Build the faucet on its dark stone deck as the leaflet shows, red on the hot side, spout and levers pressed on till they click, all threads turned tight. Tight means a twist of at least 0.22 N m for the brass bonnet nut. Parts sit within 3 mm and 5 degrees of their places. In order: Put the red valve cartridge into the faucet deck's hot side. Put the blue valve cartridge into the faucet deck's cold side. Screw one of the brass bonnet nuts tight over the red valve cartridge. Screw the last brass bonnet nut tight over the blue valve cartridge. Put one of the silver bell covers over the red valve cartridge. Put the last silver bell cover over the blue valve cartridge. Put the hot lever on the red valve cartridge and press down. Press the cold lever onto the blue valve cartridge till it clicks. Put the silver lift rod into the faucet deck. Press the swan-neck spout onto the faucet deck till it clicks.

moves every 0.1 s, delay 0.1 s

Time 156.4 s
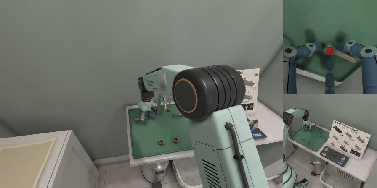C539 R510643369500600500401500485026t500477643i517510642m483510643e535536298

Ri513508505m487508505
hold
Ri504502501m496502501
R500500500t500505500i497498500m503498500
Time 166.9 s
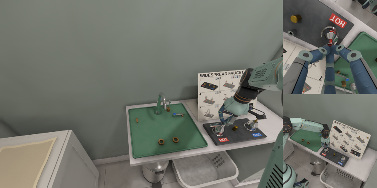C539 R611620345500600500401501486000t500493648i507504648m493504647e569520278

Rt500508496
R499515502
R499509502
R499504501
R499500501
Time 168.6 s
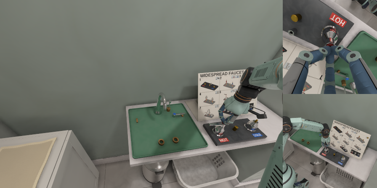C539 R610619344500600500401500486000t500495647i505504648m494504646e569520277

Ri480487485m517490488
Rt500516490i479487484m518489487
Rt500517490i478486484
R500499500t500514491i482488486m516491488
R500496500t500499496i496497493m503498495
R497492502500502500500t500483500i513507499m488507500
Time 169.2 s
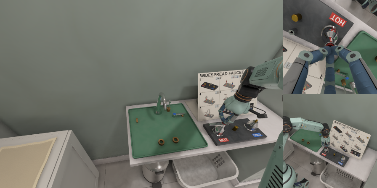C539 R610619344500600500401500486000t500495647i505504647m494504646e569520277

R491489505500506500500t500478500i519511500m483510501
R480491512500512500500i517510502
R468497519500518500500
R460504524500523500500t500497500i504502500
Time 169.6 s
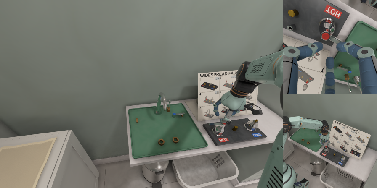C539 R604615348500600500400500499034t500474646i521513647m479512646e567519276

R456508526500526500500
R456510527500526501500
R455511527500526501500t500501500i500499500
R455512527500527500500m500499500
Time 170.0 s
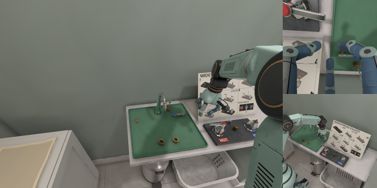C539 R585618359500600500407500536039t500472646i523514647m477514647e562522282

R455511527501527500500
R456512526501526501500
R458515525501525501500
R465517521500520500500
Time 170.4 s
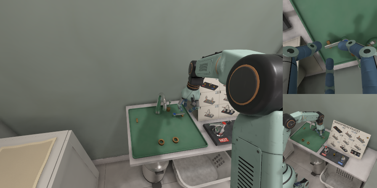C539 R566624371500600500428501570038t500473646i523513647m477513646e558527290

R477518514500510500500
R488514508501503501500
R495506503
R499502500
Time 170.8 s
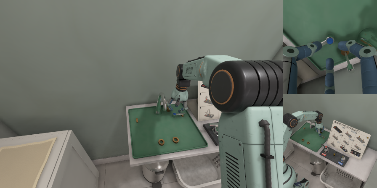C539 R557630377500600500438500579037t500473646i523513647m477513646e554532297

hold
hold
hold
R501509499500501500500
R501518499
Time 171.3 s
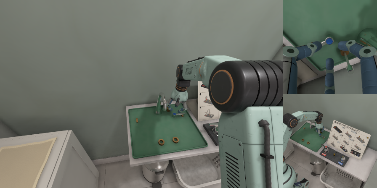C539 R556630377500600500438500579037t500473646i523513647m477513646e554532297

R501524500500501500500
R501525500
R501523500
R500516500
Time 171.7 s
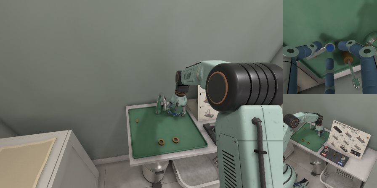C539 R557640376500600500439500580037t500473646i523513647m477513646e554535300

R500508500
hold
R500500500
hold
Rt500504500i495498500m504498500
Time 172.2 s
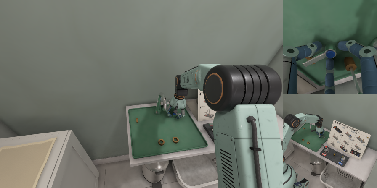C539 R557644376500600500439500580037t500473646i523513647m477513646e554537302

hold
Rt500504500i495497500m504498500
Rt500504500i495497500m504498500
Rt500504500i495497500m504498500
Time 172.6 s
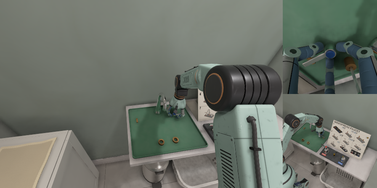C539 R557644376500600500439500580029t500478646i519511647m480511647e554537301

Rt500504500i495497500m504498500
Rt500504500i498498500m504498500
Rt500504500i500500499m505498500
Rt500504498i492496496m507496497
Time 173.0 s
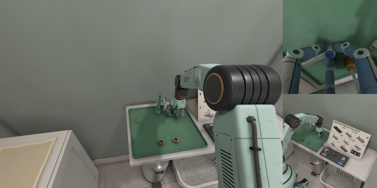C539 R557644376500600500439500580021t500482647i515509647m483509647e554537301

Rt500515492i478488486m520489487
Rt500520489i472484481m525485482
Ri474485482
R500498500i474486483
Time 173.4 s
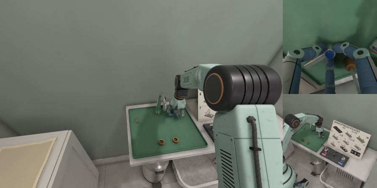C539 R557644376500600500439500580016t500483646i514507646m486508646e554537301

R500489500
R502478499
R507467495
R514460490t500520488i473486481m525486482
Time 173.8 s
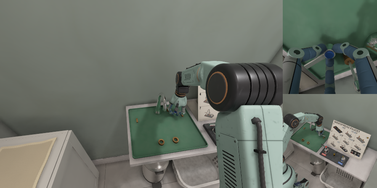C539 R558638376500600500439500580016t500483646i514507646m486508646e554535300

R523459484t500523486i470484478m528484479
R531463479t500525484i468483475m530482476
R536468477t500526484i466481473m532481474
R540474476
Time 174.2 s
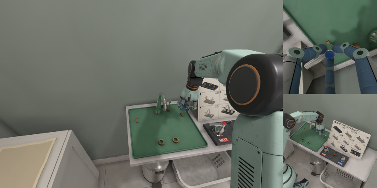C539 R569621368500600501439499580016t500484645i513508646m486508646e557526289

R544479479
R547483482
R550487485
R551492487
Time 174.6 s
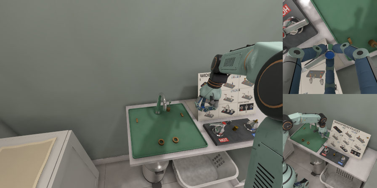C539 R588612360499600501439499580016t500484645i513508646m486508646e562521281

R553495490
R553497493
R554499495
R554501495
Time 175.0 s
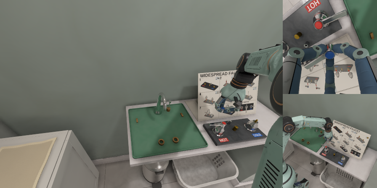C539 R612610356499600500439499580016t500484645i513508646m486508646e570523282

R553501495500499499500
R553501496
R554501496
R554502496
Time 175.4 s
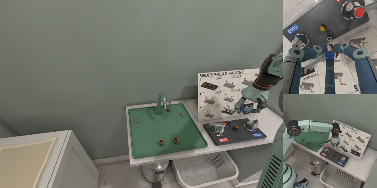C539 R635610353500600500439500579016t500484645i513508646m486508646e581528286

R551504495
R547507496
R535511497
R522514498
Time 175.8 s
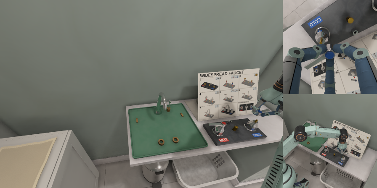C539 R657613352500600500439500579016t500484645i513508646m486508646e595538290

R510509499
hold
hold
hold
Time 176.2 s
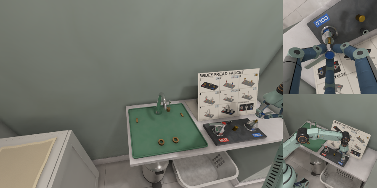C539 R661616351500600500439500579016t500484645i513508646m486508646e599541291

R500504501500508500500
R501508501500514500500
R501509501500510500500
R500508500500504500500i467482473m532480473
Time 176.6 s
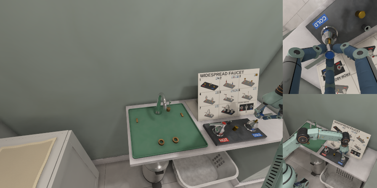C539 R661618351500600500449500586016t500484645i513507646m486508646e599542291

R500507500
R500506500
R500505500
R500505500
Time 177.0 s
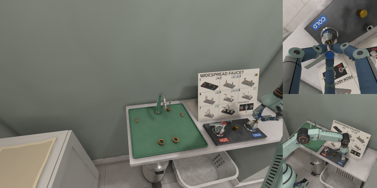C539 R661621351500600500450500587016t500484645i513508646m486508646e599543292

R500506500
R500507500
R500507500
R500507500
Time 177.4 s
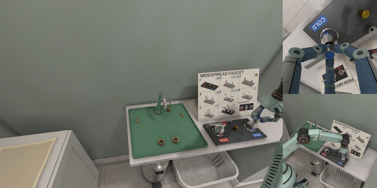C539 R661624351500600500450500587016t500484645i513508646m486508646e600543292

hold
R500501500
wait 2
Rt500514493i482490489m518489489
Rt500501500i499500500m501500500
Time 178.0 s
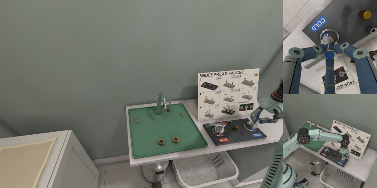C539 R661626351500600500450500587016t500484645i513508646m486508646e600543292

Rt500498500i502501500m498501500
Rt500496500i503502500m497502500
Rm497501499
Rm498501500
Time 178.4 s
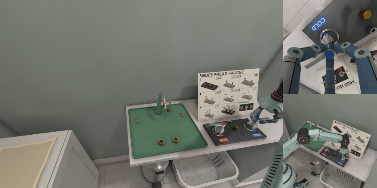C539 R661626351500600500450500587021t500481646i516509646m484509646e600543292

Ri503502500m498501500
Rt500499500m498501500
Rt500498501m498501501
Ri502501501
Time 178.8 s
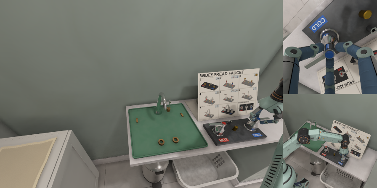C539 R661626351500600500450500587027t500479646i519511646m481511646e600543292

R500497500t500498501m499501501
R500492500
R500487500
R501484500
R501486501
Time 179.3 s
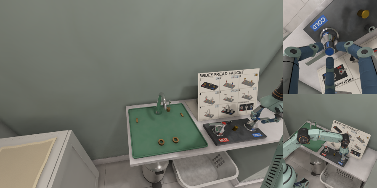C539 R661622351500600500450500587030t500477647i520512647m480512647e600543292

hold
R500499500
hold
hold
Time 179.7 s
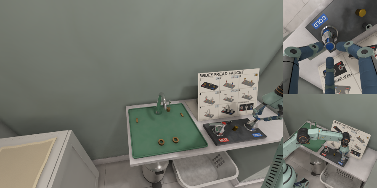C539 R661619352500600500450500587030t500477647i520512647m480512647e599543292

Rt500505500i495497500m505497500
hold
Rt500506500i495497500
Rt500505500i494497500m505497500
Rt500505500i495497500m505497500
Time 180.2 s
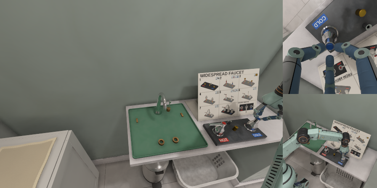C539 R661619352500600500450500587020t500482647i515509647m484509647e600543292

Rt500505500i494497500m505497500
Rt500505500i494497500m505497500
Rt500505500i494497500m505497500
Rt500505499i494496499m505497499
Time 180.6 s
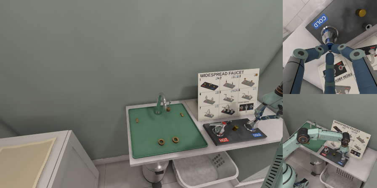C539 R661619352500600500450500587007t500488647i509506647m490506647e600543292

Rt500505500i495497499m506497499
R500502500t500505500
R500505500t500505497i492495495m507496496
R500508500t500505497i492495496m507496496
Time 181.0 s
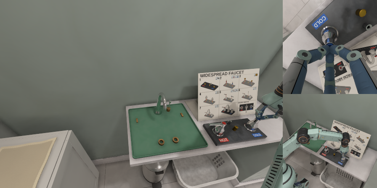C539 R661619352500600500450500587000t500492648i507504648m493504648e600543292

R500510500
R501513500t500505498
R502516500m507497497
R502518500t500507497i490495496m510496496
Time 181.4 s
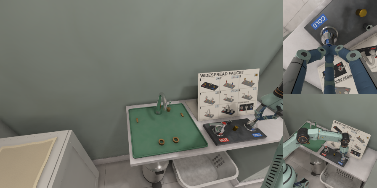C539 R662620352501600501450499587000t500492647i505502647m493503647e600543292

R502517500
R502514500
R502508500m510496495
R502504500i490495495
R502500500
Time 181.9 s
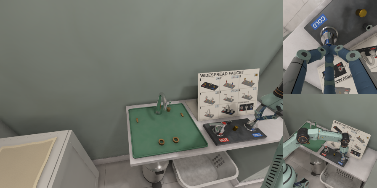C539 R661620352500600501450500587000t500492647i505502647m493503647e600543292

R502498500t500508496
Rt500509496i489494493m511495494
R500501500t500509495i488493492m512494493
R500506500t500510495i487493492m513493492
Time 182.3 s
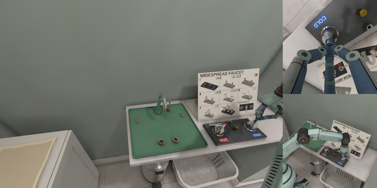C539 R661620352500600500450500587000t500492647i505503648m494503647e600543292

R500508500t500511494i486492491m514492491
Rt500505498i493497497m507497497
R501504500t500504498i494497497m506497497
R501500500
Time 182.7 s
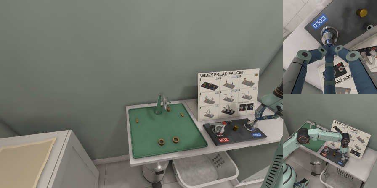C539 R662621352500600501450500587000t500492647i505503647m493503647e600543292

R500498500t500504497i495498497m506497496
R500495500
R500495500
Rt500504498m505497497
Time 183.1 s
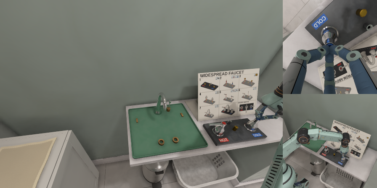C539 R661619352500600500450500587000t500492647i506503647m493503647e600543292

hold
hold
R500497500
R498494500500499500500
R493489499500495500500
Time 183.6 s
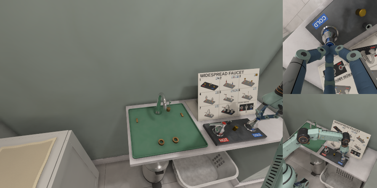C539 R662618352500600500450500587000t500492647i506503647m493503647e600543292

R484485497500488500500
R470486495500479500500
R458490494500470500500
R451495493500466500500i495498497
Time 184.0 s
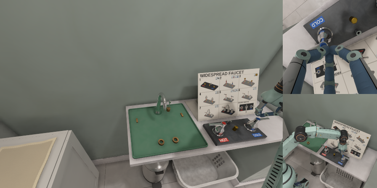C539 R654613350500600500435500576000t500492647i506503647m493503647e594536289

R449498492499464500500
R448499492499463500500m504497497
R447499493500463501500
R449501493500465501500
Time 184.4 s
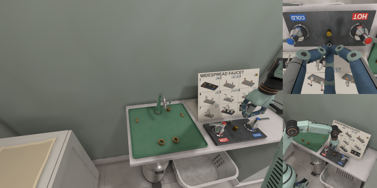C539 R632612347501600500405501532000t500492647i506503647m493503647e579525282

R455505493500469500500
R467510495500479500500
R479513497499490501500
R491512499
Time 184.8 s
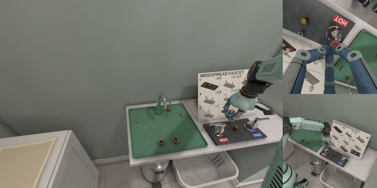C539 R613614345501600501401501488000t500492647i506503647m493503647e569519276

R498510500
R500507500
R500505500
R500503500t500503498
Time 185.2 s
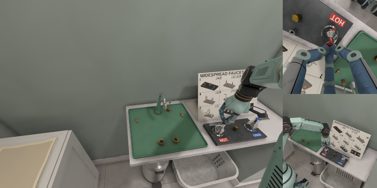C539 R610618344500600500401500486000t500492647i506503647m493503647e568520277

hold
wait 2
Rt500502499i498499498m502498498
Rt500493500i506504500m494503500
Rt500484500i516509500m485509500
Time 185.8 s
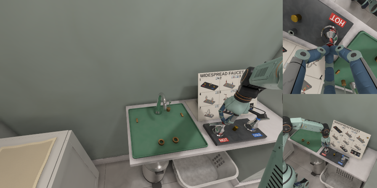C539 R610619344500600500401500486000t500491646i506503647m492503647e569520277

Rt500481500i518511500m483510500
Rt500487500
Rm493504500
Ri503501500m498502500
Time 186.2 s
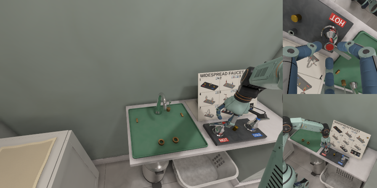C539 R611619344500600500401500486037t500473646i523513646m477512646e569520277

hold
R500504500500503500500i500499500
R500511500500508500500i499500500
R500514500500509500500t500501500i499499500m501500500
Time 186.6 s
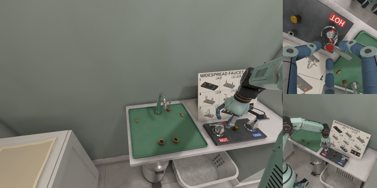C539 R611620344500600500401500489039t500473646i524514646m476513646e569520277

R500513500
R500509500500502500500
R500504500
hold
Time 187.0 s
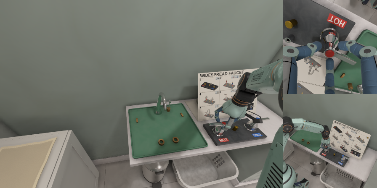C539 R611625344500600500400500496037t500474646i523513646m477513646e570521279

hold
R499502501
R499503502
hold
hold
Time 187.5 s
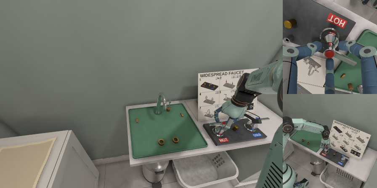C539 R610626344500600500400500496037t500474646i523513646m477513646e570521280

hold
Rt500504500i496498500m504498500
hold
Rt500504500i496498500m504498500
Rt500504500i496498500m504498500
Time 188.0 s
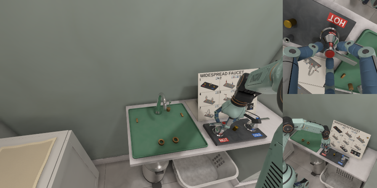C539 R610626345500600500400500496031t500477646i520511646m480512646e570522280

Rt500504500i496498500m504498500
Rt500504500i496498500m504498500
Rt500502500i496498500m504498500
Rt500499500i499500500m504498500
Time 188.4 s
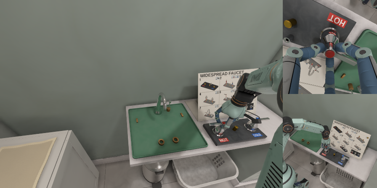C539 R610626345500600500400500496023t500480647i517510647m484509646e570522280

Rm504498500
Rm504498500
Rm504497500
Rt500505498i493496497m506497497
